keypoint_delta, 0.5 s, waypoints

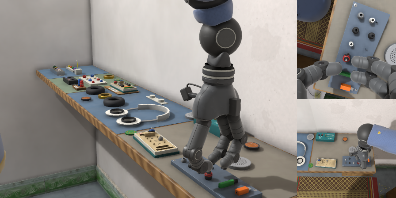R 131 322 660, 0 100 1, 74 0 67, 15, tips 0 -20 159, 15 18 161, -15 19 160. Camera 361, 0 26 97, 100 0 0

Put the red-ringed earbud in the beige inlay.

R498521501502499500502499499t500500500i500500500m500500500
